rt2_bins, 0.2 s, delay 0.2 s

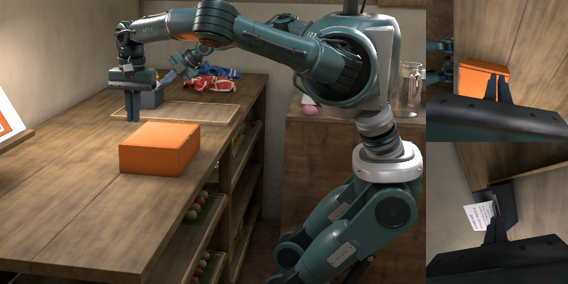R 682 -492 106, 76 2 -65, -65 -1 -76, 0. L 546 213 162, 0 1 -100, 100 2 0, 5. Base. Camera 32 1606 552, 21 -93 -30, -98 -22 1

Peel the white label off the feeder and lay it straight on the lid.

0 121 131 150 128 128 128 254 128 128 128 128 128 128 237 128 128 128
